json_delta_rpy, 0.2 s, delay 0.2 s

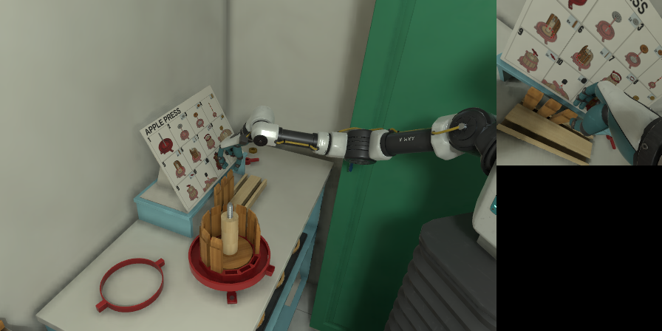R 461 -682 1012, 0 0 -100, 76 -65 0, 26, tips 15 26 125, 24 67 126, 7 68 125, -10 40 67, -21 39 59. Base. Camera 729 379 1727, -25 -80 -55, -96 28 3

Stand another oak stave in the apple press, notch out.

{"arm": {"position": {"x": -0.2, "y": 0.2, "z": -20.2}}}
